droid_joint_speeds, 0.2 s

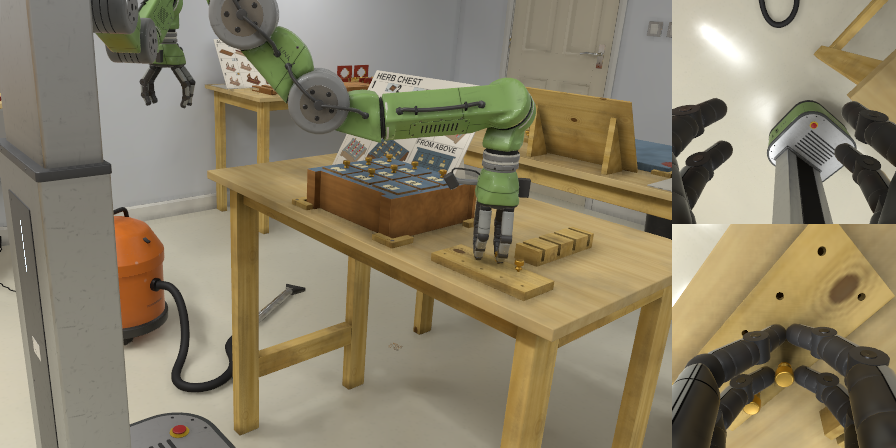R joints 36 20 11 66 140 119 59, 470 -478 37, 0 0 -100, 71 71 0, 0, tips 18 -5 147, 18 9 147, -18 15 147, -18 -15 147. L joints 52 -20 73 58 122 146 -161, 325 512 176, 0 0 -100, 64 -77 0, 83, tips 18 49 146, 18 -50 146, -18 -49 147, -18 50 147. Torso joints 810. Base. Camera -399 -1126 435, 59 74 -32, 79 -62 4

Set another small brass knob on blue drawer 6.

[0.00, -0.02, 0.03, 0.03, -0.04, 0.06, -0.04, 1.00, 0.000, 0.000, 0.000, 0.000, -0.007, 0.000, 0.000, 0.000, 0.000, 0.000, 0.000, 0.000, 0.00, 0.00, 0.00, 0.00, 0.00, 0.00, 0.00, 0.34, 0.000, 0.000, 0.000, 0.000, 0.000, 0.000, 0.000, 0.000, 0.000, 0.000, 0.000, 0.000, 0.000, 0.000, 0.000, 0.00]
